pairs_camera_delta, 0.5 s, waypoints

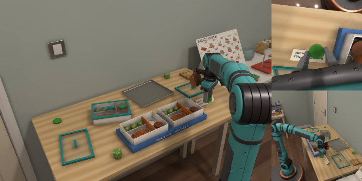R 397 43 1360, 4 86 51, -64 41 -64, 44. Base. Camera 812, -4 -86 -51

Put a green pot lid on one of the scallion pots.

position x=-84 y=-97 z=+147 rotation rx=-1.5 ry=-27.2 rz=-15.7 grip=-10 | base forward=+0 left=+0 turn_left=+0.0
